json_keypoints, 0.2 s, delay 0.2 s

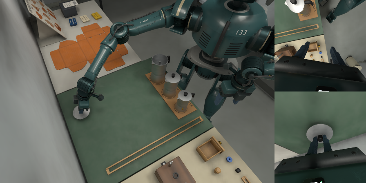R 607 -497 814, 24 -24 -94, 71 71 0, 19. L 330 129 1020, 0 0 -100, -56 83 0, 70. Base. Camera 873 12 1674, -50 -29 -82, -51 86 0
{"right": {"points": [578.9, -468.3, 926.9, 593.7, -510.4, 813.8, 621.0, -483.2, 813.9]}, "left": {"points": [330.5, 129.9, 1140.5, 304.6, 166.7, 1020.4, 355.6, 92.1, 1020.5]}, "base": [0.0, 0.0, 0.000]}

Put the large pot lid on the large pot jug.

{"right": {"points": [522.2, -402.1, 985.9, 540.4, -441.1, 872.9, 561.4, -420.2, 873.0]}, "left": {"points": [329.9, 130.0, 1140.6, 304.1, 166.8, 1020.5, 355.1, 92.3, 1020.6]}}
